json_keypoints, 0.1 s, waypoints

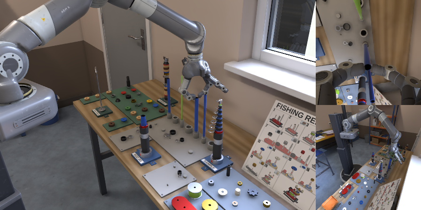R 703 -257 205, 6 -3 -100, 87 -49 7, 11, tips 0 -19 158, 30 125 157, 0 16 160, -30 124 157. Base. Camera -266 -850 763, 68 57 -46, 63 -78 -4
{"arm": {"points": [696.4, -253.3, 325.2, 689.6, -249.6, 204.5, 716.9, -264.9, 206.5], "thumb": [0.0, -18.9, 158.1], "index": [30.3, 124.7, 156.8], "middle": [0.0, 15.7, 160.4], "ring": [-30.3, 124.5, 157.2]}, "base": [0.0, 0.0, 0.000]}

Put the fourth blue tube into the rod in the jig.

{"arm": {"points": [696.4, -253.5, 324.9, 694.6, -252.2, 204.6, 712.0, -262.0, 205.8], "thumb": [0.0, -15.5, 158.1], "index": [30.3, 124.7, 156.7], "middle": [0.0, 10.2, 160.4], "ring": [-30.3, 123.7, 157.6]}, "base": [0.0, 0.0, -0.001]}
